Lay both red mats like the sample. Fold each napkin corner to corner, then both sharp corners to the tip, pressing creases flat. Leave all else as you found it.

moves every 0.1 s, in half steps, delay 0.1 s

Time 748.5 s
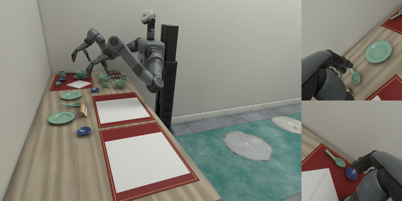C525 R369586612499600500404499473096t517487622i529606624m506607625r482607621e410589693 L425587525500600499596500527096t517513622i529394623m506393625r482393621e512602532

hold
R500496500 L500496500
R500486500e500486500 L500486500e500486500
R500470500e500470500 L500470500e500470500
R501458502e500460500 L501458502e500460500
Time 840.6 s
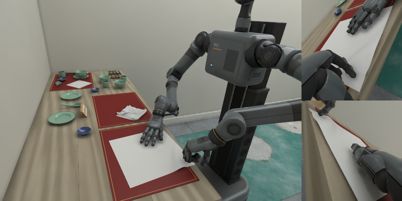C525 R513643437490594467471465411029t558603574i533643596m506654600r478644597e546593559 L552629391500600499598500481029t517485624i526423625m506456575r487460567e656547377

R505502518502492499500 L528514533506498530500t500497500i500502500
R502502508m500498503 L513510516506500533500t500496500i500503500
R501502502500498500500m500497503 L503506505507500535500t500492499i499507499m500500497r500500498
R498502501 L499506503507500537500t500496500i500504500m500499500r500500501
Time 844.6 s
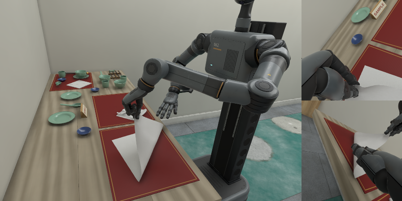C525 R533625472491597477459475412028t558603574i533643596m506653601r478644597e557580594 L487596416518598499598482496000t515459624i524448625m506455564r487459557e592556388

L430570517499496489500
L440578515499496494500
L449578510499496498500
L464566505499496503500
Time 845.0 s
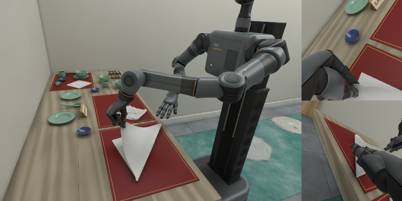C525 R533625472491597477459475412028t558603574i533643596m506653601r478644597e557580594 L473611419527596500596473499000t515458624i524448625m506455564r486457556e574555405

L479546502
L490524498499498503500
L497508499
hold
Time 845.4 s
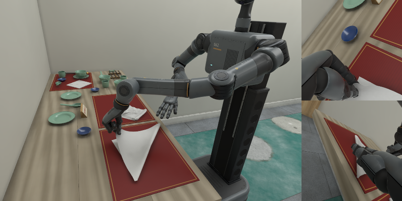C525 R533625472491597477459475412028t558603574i533643596m506653601r478644597e557580594 L469619420527596500596473501000t515459624i524448625m506455564r486457556e569557414

hold
hold
hold
Re511508499 L500500500
Re536524495
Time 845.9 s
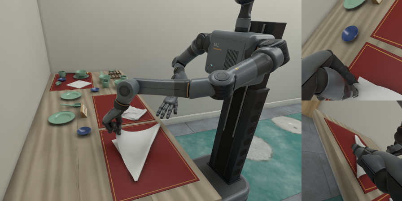C525 R533625472491597477459475412028t558603574i533643596m506653601r478644597e557580594 L469619420526596499596474501000t515459624i524448625m506455564r486457556e569557414

Re557538489
R503500501e568542483
Re571542477
Re570540474
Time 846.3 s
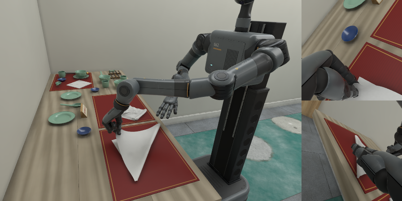C525 R533625472491597477459475412028t558603574i533643596m506653601r478644597e568587592 L469619420526596499596474501000t515459624i524448625m506455564r486457556e569557414

Re548526480
hold
hold
hold
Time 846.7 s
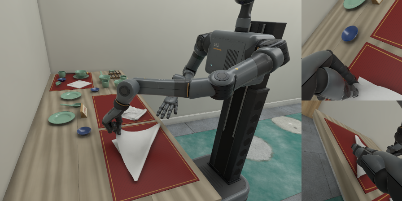C525 R533625472491597477459475412028t558603574i533643596m506653601r478644597e578593588 L469619420526597500597474501000t515459624i524448625m506455564r486457556e569557414

hold
Lt503489496i499512495r500501501
Lt502499498i500502498m500501505r500502504
Lt502510499i501492499m500502508r500502507
Lt502513500i501488500m500500507r500500507
Lt502514500i501487500m500499506r500500506
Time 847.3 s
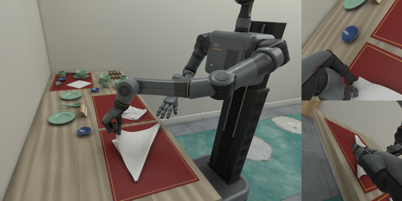C525 R533625472491597477459475412028t558603574i533643596m506653601r478644597e578593588 L469619420526596499596474501000t515460623i524447625m506456568r487459560e569557414

Lt500507500i500493500m500500504r500501504
Li500498500
hold
L497492499t500505500i500495500
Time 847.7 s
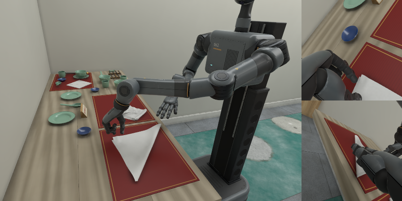C525 R533625472491597477459475412028t558603574i533643596m506653601r478644597e578593588 L469619420526596499596474501010t517472623i525435625m506456574r487460566e569557414

L494476501
R496502493 L500462487501504502500t500505500i500495500
R489502479498498501500 L519460459503514505500t500508500i501492500
R479504455496496502500 L541468430504522507500t500508500i501492500e550500418
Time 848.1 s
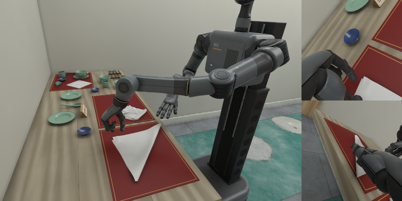C525 R533625471491597477459475412028t558603574i533643596m506653601r478644597e578593588 L469614419526597499597474500017t517477623i526430625m506457575r487460566e569555413

R468508429495496503500 L555482414504526507500
R460510413493494504500 L560492407505528509500
R455510406493494504500 L563498407505530509500
R453510407491494505500 L561504408503530510500
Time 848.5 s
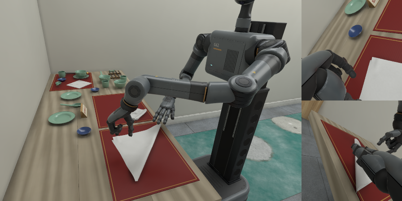C525 R527627457490596473463471412028t558603574i533643596m506653601r478644597e569598576 L479610402519598497596481481028t517484623i526423625m506457575r487460566e582556396

R453510407490494503500 L560510407503530510500
R453510407490496503500 L557514408505528509500
R453512407491496505500 L555518409504526507500
R453512407491494505500 L546518423503524505500
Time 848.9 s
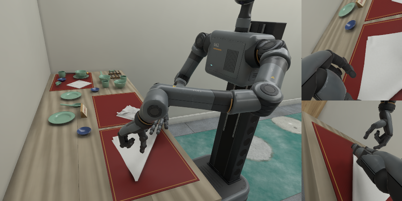C525 R517629437489594467467465412028t558603574i533643596m506653601r478644597e559600558 L492611383511599496591489460028t517484623i526422625m506457575r487460566e596558386

R453510407491494505500 L534514447503518505500
R453512407490494503500 L519508470502510504500e508494494
R455518411490494503500 L508504489
R464532429493496504500
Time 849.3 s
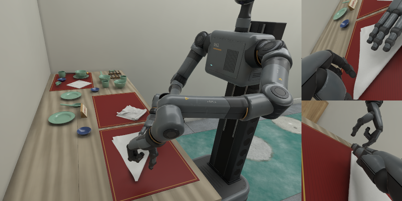C525 R507632416489591461472460413028t558603574i533643596m506653601r478644597e550597539 L500615370506600497585493448028t517484623i526422625m506457575r487460566e600558384

R480554461495498503500 L500500500
R494560488
R499548498 L503498501
R500516500
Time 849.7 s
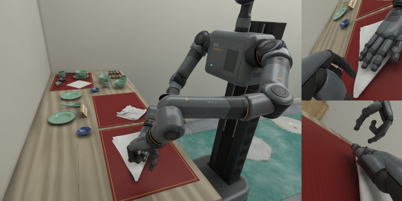C525 R502642405489590458475456414028t558603574i533643596m506653601r478644597e548593527 L500615370506600497585493448028t517484623i526422625m506457575r487460566e600557383

R500486500
R502458513
R508440529
R516446557
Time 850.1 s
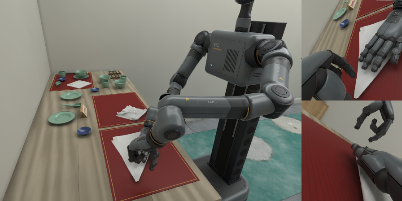C525 R502640406488590457475456414028t558603574i533643596m506653601r478644597e548594528 L501615370506600497585493448028t517484623i526422625m506457575r487460566e601557383

R523474585
R528496604 L498500501
R529502609 L498500501
R529504609
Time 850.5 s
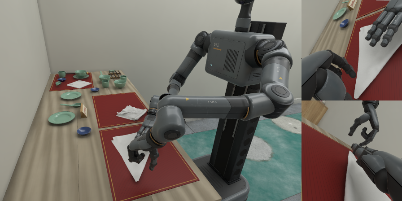C525 R507633422488590457474455414028t558603574i533643596m506653601r478644597e550597547 L500615370506600497585493448028t517484623i526422625m506457575r487460566e600557383

R529506606 L502498499
R527522587
R516552554
R508564525
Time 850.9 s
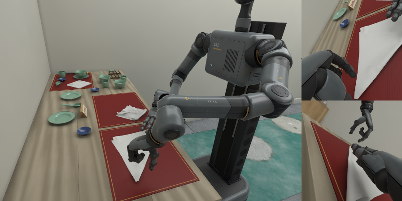C525 R512634444488589457474455414028t558603574i533643596m506653601r478644597e557596568 L500614370506600496585493448028t517484623i526422625m506457575r487460566e600557383

R502552508
R500522500
R500492500 L500500500
R502466495502504499500
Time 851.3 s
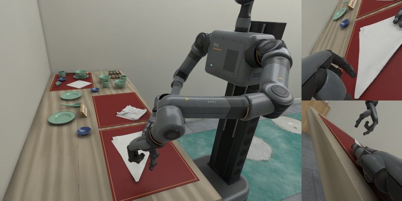C525 R513644447488590457474456414028t558603574i533643596m506653601r478644597e559597569 L500615370506600497585493448028t517484623i526422625m506457575r487460566e600557383

R505450484504512498500
R512454471505522497500
R513470464505528497500 L500500500
R513484460507532496500e576534421
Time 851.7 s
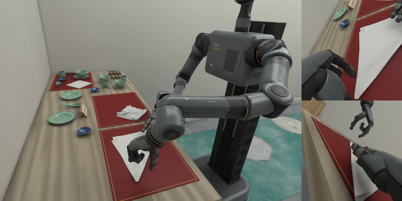C525 R514636444486591460466458416028t558603574i533643596m506653601r478644597e565601565 L500615370506600496585493448028t517484623i526422625m506457575r487460566e600557383

R512490458509534495500e560522420
R511492461508532498500e542512432
R511494468506524499500e519506450
R507496478504516498500e507502470
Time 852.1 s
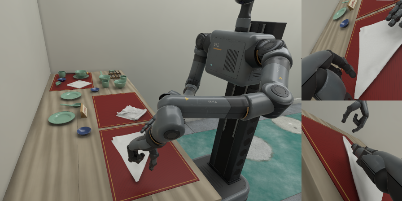C525 R516633436480593469446463425028t558603574i533643596m506653601r478644597e578606549 L500615370506600496585493448028t517484623i526422625m506457575r487460566e600557384

R504496489e502500486
R502500499501502502500e501500497
hold
R500500500500500500500
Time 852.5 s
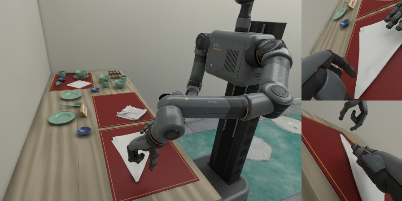C525 R517632433478594473440465428028t558603574i533643596m506653601r478644597e579606545 L500615370506600496585493448028t517484623i526422625m506457575r487460566e600557383

R500506500 L500508500
R498516501e492498506 L499522498
R496530502500502500500e485498510 L496540500
R495544503e481498512 L492556502
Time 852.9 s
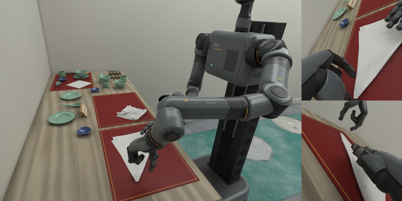C525 R517634433478594473440465428028t558603574i533643596m506653601r478644597e579606545 L500617370506600496585493448028t517484623i526422625m506457575r487460566e600558384

R496544502500502500500e483498511 L494558501
R496530502e484498508 L498542501
R500516504500498500500e486498512 L507522501498498501500
R505506506500492500500 L520508499498496501500
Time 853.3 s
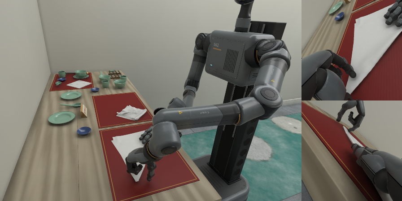C525 R516642434478594473438465429028t558603574i533643596m506653601r478644597e575606547 L499628370506600497585493448028t517484623i526422625m506457575r487460566e596561388

R507504510500486500500 L538504499499494498500
R507502514500480500500e480494531 L552506501499492498500
R506502517501478497500e470488538 L562506502500492500500
R508502516501476497500i500499501m500498502 L567506504502494499500
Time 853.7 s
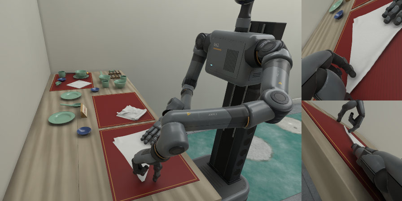C525 R517643436480593471446464424029t558603574i533643596m506654600r478645597e572605552 L505628370506600496587493452029t517484623i526421625m506457575r487460566e605563384

R508502516502476499500 L567506504501494497500i500502500
R507502514502474499500m500498503 L568504506501492497500i500502501
R508502512502474499500m500498503 L569504508499492498500
R508502512501476497500 L567506508499494498500
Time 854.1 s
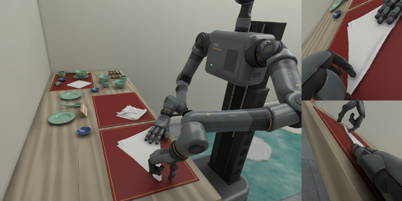C525 R520643439486594468461465415029t558603574i533643596m506654600r478645597e562600560 L519628371505600497590494456029t517485623i526421625m506457575r487460566e622563379

R508502512501476497500i500499501m500497503 L566506511501494497500i500503500
R507502510502476499500 L569506512501492497500
R507502510502476499500i500499501m500497504 L568506515501492497500e565468491
R507502510502476499500m500497504 L569506516501494497500
